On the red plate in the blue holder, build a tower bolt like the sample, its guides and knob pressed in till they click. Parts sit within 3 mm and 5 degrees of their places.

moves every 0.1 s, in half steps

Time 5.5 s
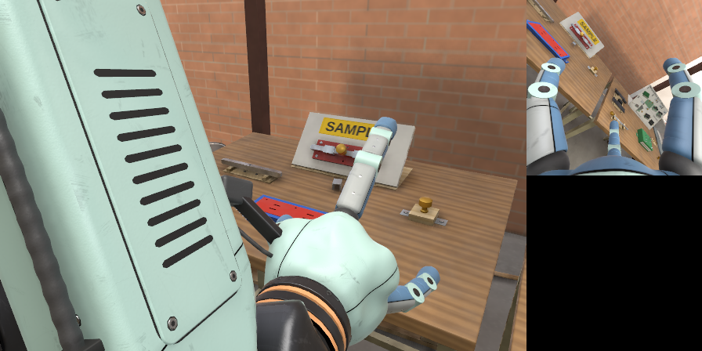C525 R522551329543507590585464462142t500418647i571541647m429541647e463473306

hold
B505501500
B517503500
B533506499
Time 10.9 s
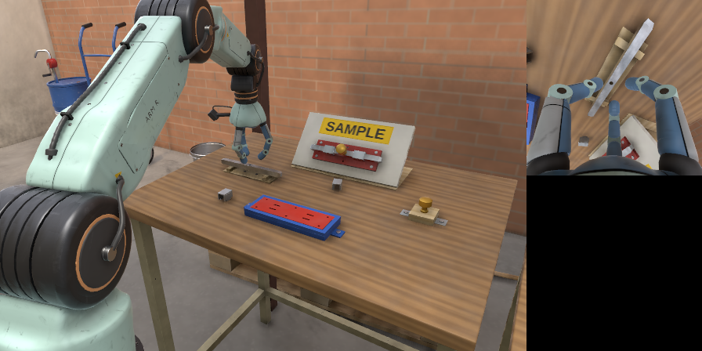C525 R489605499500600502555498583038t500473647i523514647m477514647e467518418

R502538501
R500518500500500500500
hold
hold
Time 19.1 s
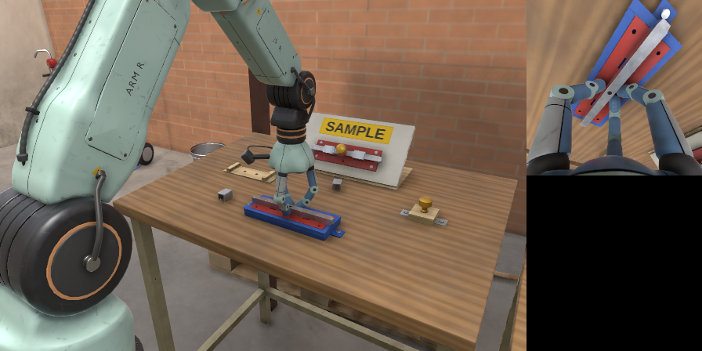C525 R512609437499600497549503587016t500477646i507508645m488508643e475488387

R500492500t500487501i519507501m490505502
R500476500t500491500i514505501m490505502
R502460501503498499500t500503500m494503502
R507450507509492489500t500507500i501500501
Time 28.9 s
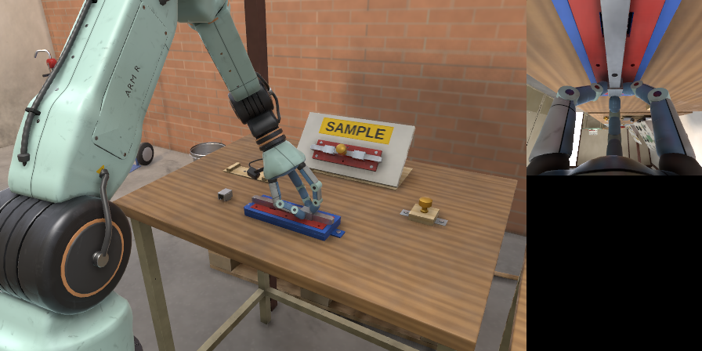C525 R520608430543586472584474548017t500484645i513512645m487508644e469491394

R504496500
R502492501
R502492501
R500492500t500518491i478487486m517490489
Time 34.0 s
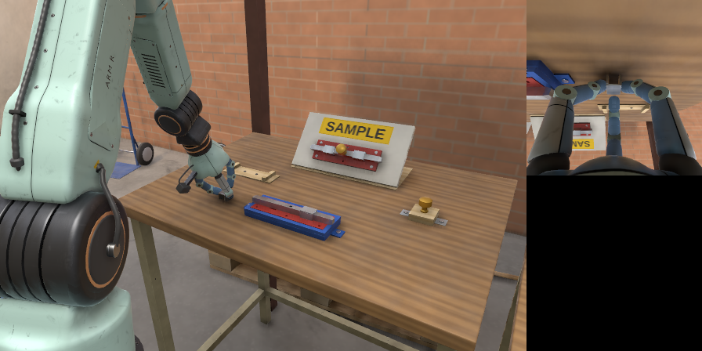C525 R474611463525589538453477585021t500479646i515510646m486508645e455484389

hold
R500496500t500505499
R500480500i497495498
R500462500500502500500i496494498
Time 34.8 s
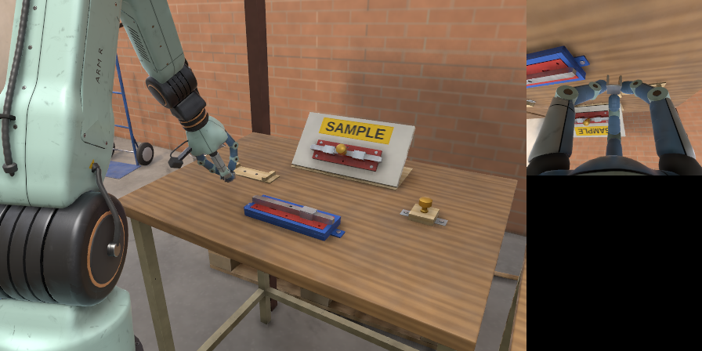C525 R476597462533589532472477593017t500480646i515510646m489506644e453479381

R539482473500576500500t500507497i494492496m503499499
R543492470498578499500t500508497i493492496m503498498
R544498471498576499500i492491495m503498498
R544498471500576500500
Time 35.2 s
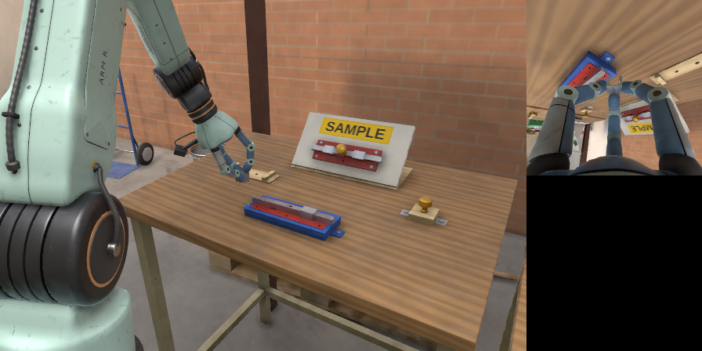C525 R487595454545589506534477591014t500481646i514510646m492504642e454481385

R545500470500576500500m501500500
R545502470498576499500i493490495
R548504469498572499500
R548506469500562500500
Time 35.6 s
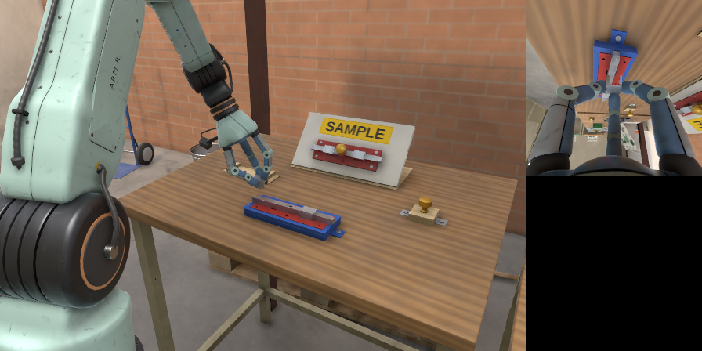C525 R497595446541589481578477559014t500481646i514510646m493504642e458485391

R544514471500540500500m499501500
R535524475500518500500
R519522486498508499500i494489496m499501501
R505514496i494489495m501499500
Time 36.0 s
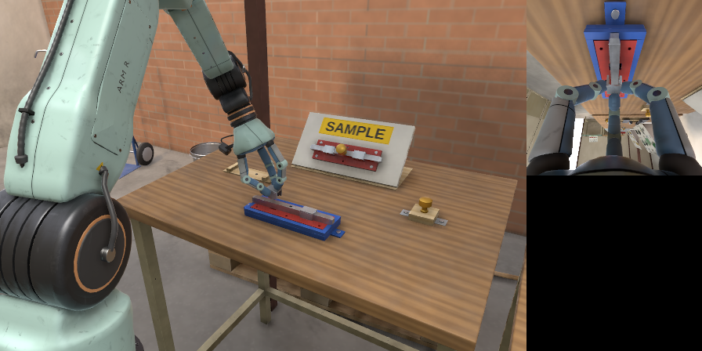C525 R503600442537589474586478547015t500481646i514510646m492505642e462488393

R502508501
R500502500
hold
Rt500507497i494490496m500501500
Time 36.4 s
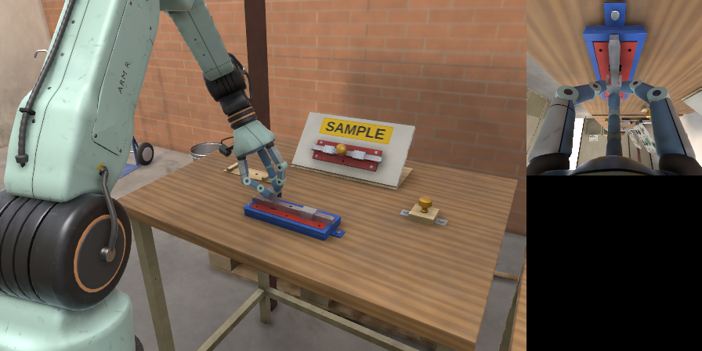C525 R503600442538589474585477547014t500480646i515509646m493504642e462488394

Ri495490496m499501501
hold
Ri495491496m499500500
Rt500507497
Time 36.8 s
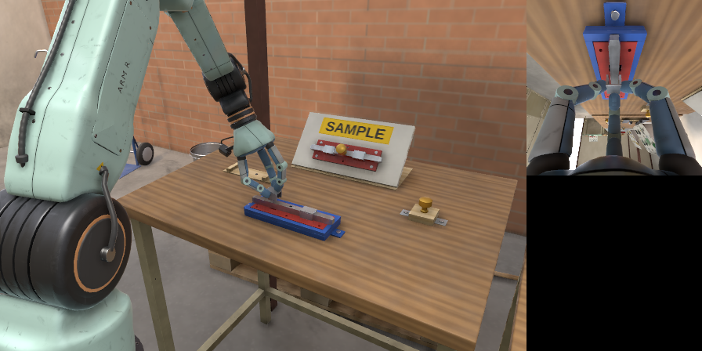C525 R503600442538589474585477547015t500480646i515509646m492505642e462488394

hold
R501504503494498494500
R501510506489496488500t500508496i493490495m501500499
R498514506491496492500t500509496m501499499
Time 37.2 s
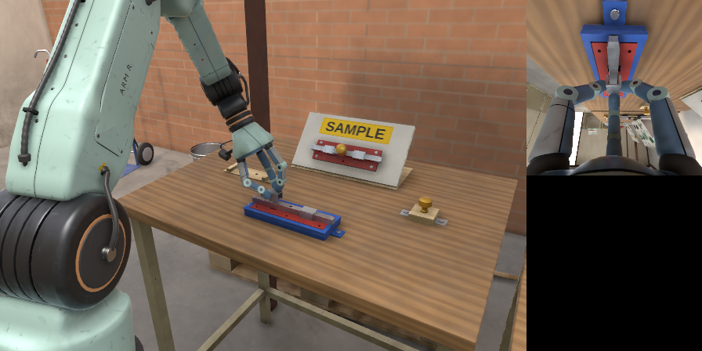C525 R504601442543586471583476550015t500480646i515509646m492504642e462490396

R499516502
R501518498
R500518500t500508497m501500500
R501514503
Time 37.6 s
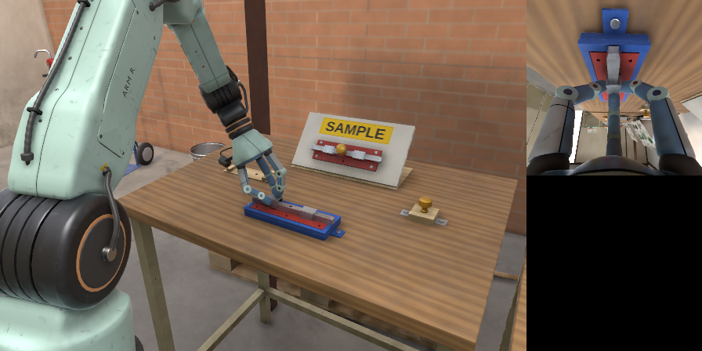C525 R503605443543585470583476550014t500480646i515509646m493504641e462492399

R500510500
R500506500
R500504500
hold
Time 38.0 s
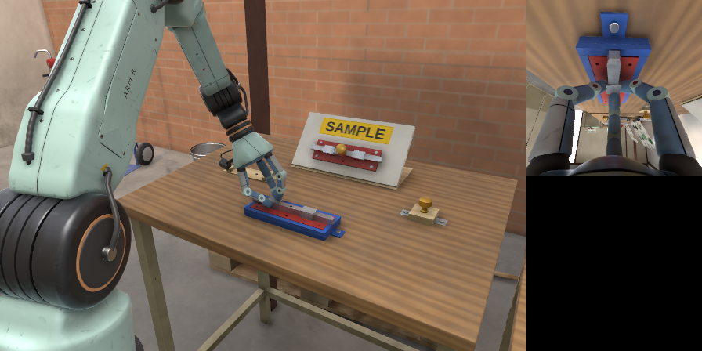C525 R504606443543585470583476550014t500480646i515509646m493504641e462493399

R500502500
hold
hold
R499508502t500513494i487486491m506496497
R496516502t500518491i481483486m511493492
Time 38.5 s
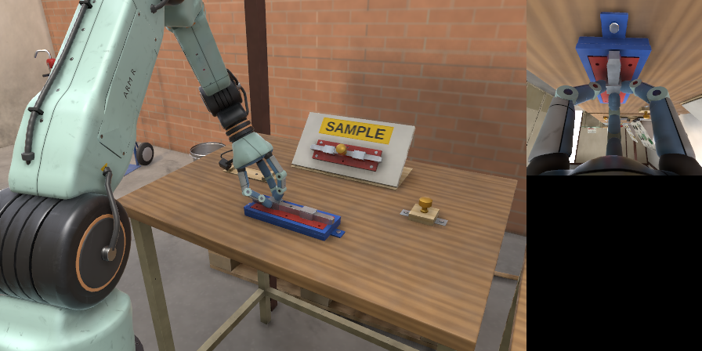C525 R504606443543585470583475550014t500480646i515509646m493504641e463493400

R496522502t500518491m512492492
R495526504500500500500t500518491i479486486m513492492
hold
Rt500516492i482486487m512492493
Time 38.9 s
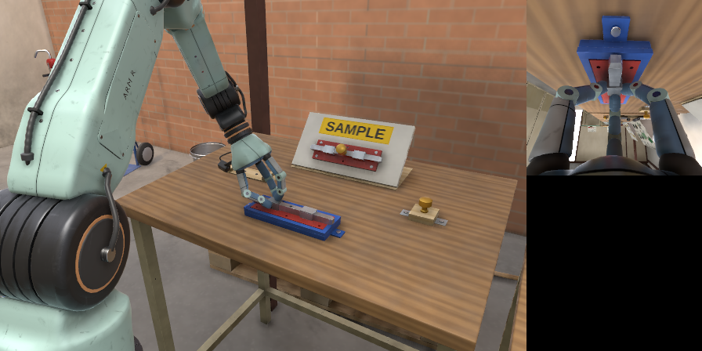C525 R503607442544585470583475550014t500482645i512511645m492506641e462494401

R501512503t500511495i487488492m508494497
R503502502t500507497i493491495m503497500
R503496502
R502492501t500509496i491490494m503497499
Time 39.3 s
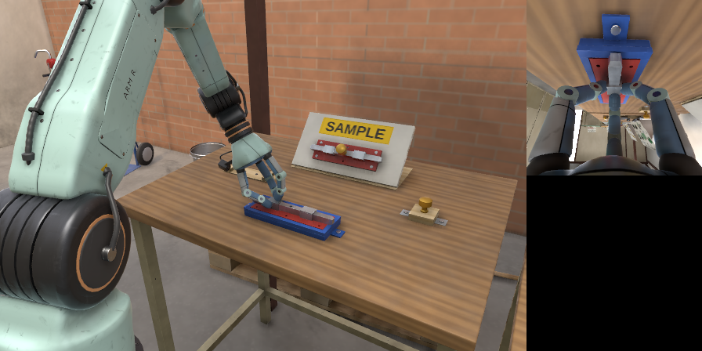C525 R503607442544585470583475551014t500481646i513511645m493505641e462493400

R502492501t500511495i489490494m503498499
Rt500512494i488491493m504498498
Rt500513494i487490492m504498498
Rt500514493i486490491m504498497
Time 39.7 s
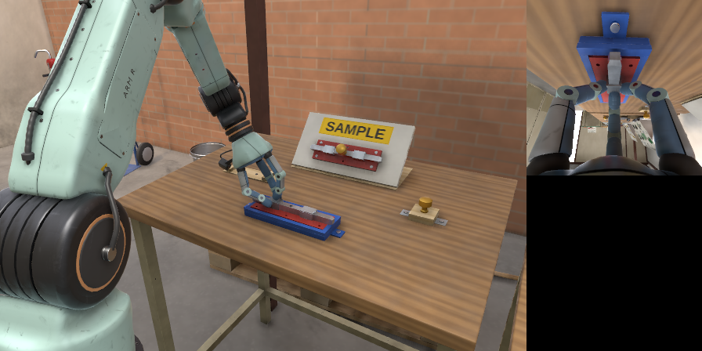C525 R503606442543585470583475550010t500481646i512511645m497502640e462493399

hold
Rt500515492i485488490m503498498
Rt500516492i485487490
Rt500517491i485487489m503498498
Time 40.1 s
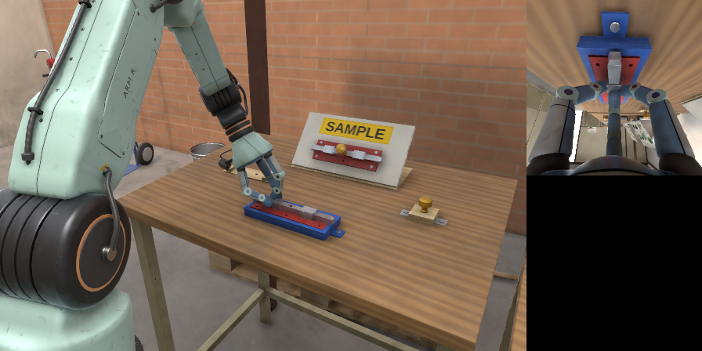C525 R503606442543585470583475550007t500481646i508511644m501500637e462493399

hold
Ri489486491m501499499
Rt500513494i491491494
R502502501t500504498i497496498
R502504501t500499500i501500500m499501501
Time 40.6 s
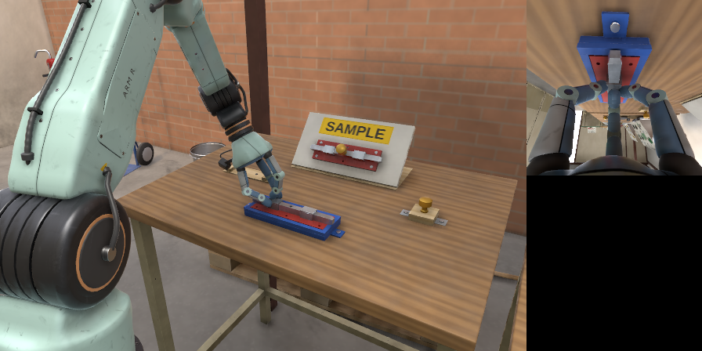C525 R503606442544585471583475550008t500481646i508512644m502499636e462493399

R502504501t500497500i503502500m497502501
Rt500496500i506503501m495503502
R500500500t500491500i514504502m483510506
R500494500t500491500i513502503m481511508
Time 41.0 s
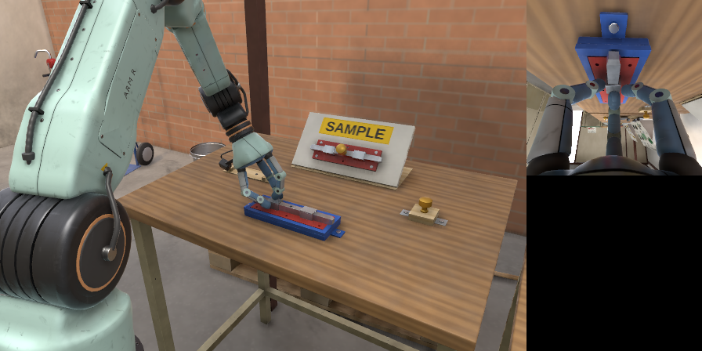C525 R504606443543585470583475550017t500475646i514514644m496503639e462493400

R500478500t500497500i510500502m483510507
R503460499m489506504
R519450496m493504502
R540448492502500504500
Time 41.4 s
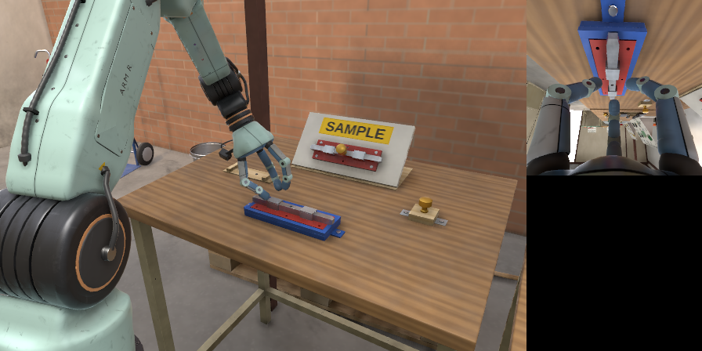C525 R504600443543585471583475550037t500471646i523514646m479512645e462490396

R563460490506500506500
R581476488512498508500m499501501
R597488486519496507500
R605492484528494504500
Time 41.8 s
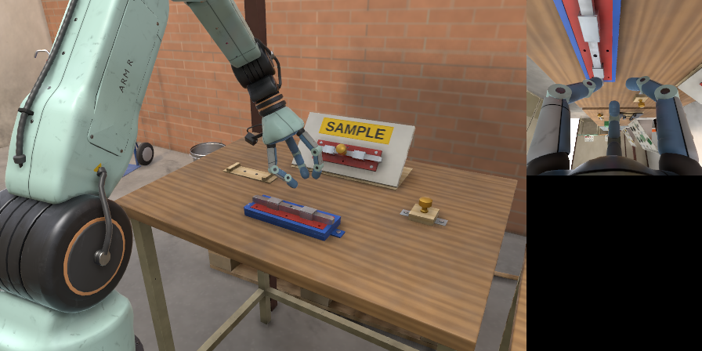C525 R519593440539589477584476549040t500472646i524514646m476514646e468486389

R607492481537492498500
R607492481543492492500
R607492481538492496500
R608492483527494506500
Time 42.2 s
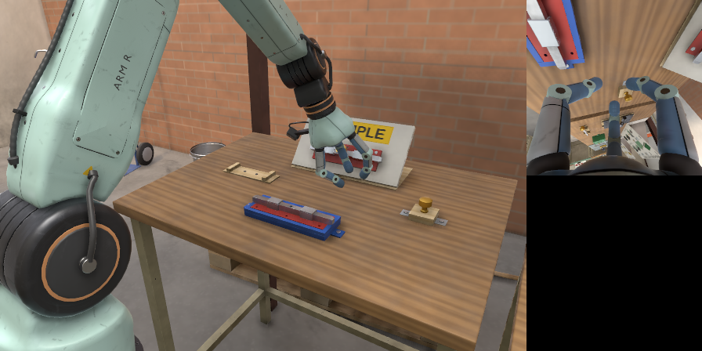C525 R546591437540591507581461545040t500472646i524514646m476514647e474483380

R607492485514496516500
R598496487503498525500
R589500490497498531500
R584504492493498529500
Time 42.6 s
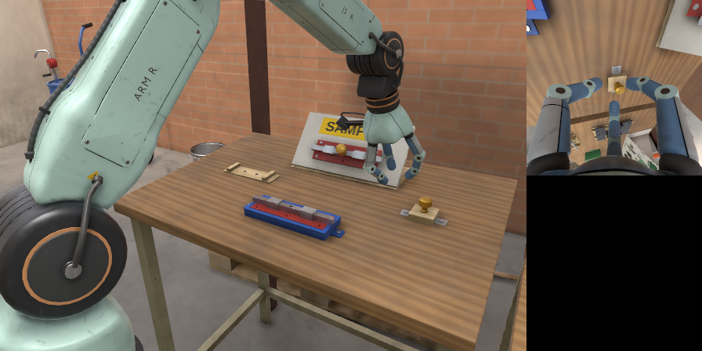C525 R567590434523597511586475544040t500472646i524514646m476514647e490492381

R575508491496498521500
R562510492497498512500
R539508494498498506500
R521504497
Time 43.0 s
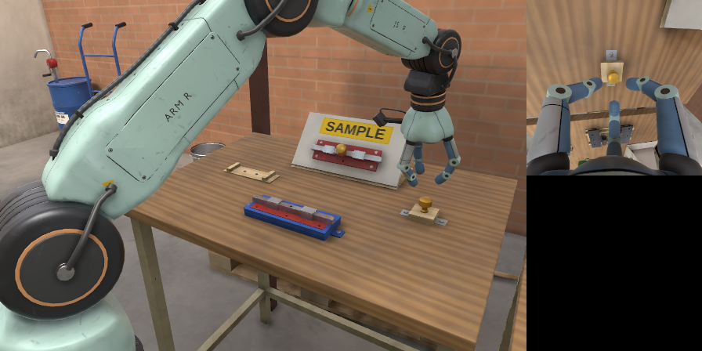C525 R580592433511599508588486546040t500472646i524514646m476514647e503505383

hold
hold
hold
hold
hold
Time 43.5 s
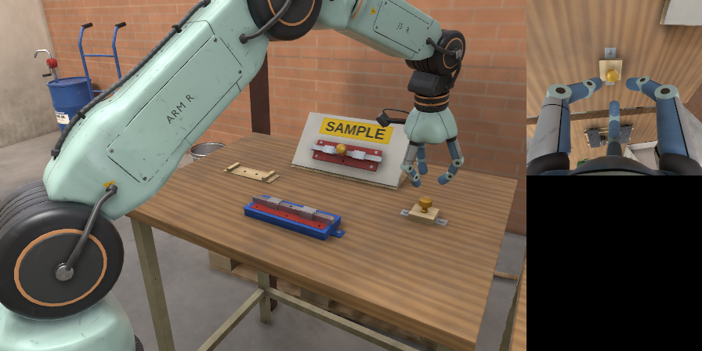C525 R581592432511599509588486546040t500472646i524514646m476514647e504505383

R503518502495502504500t500502499i497498499m504498498
R508536503492502509500t500509497i489493496m512493495
R510552504490500515500t500503499i496497498m505497498
R508556503489500517500t500509497i489493495m511493495
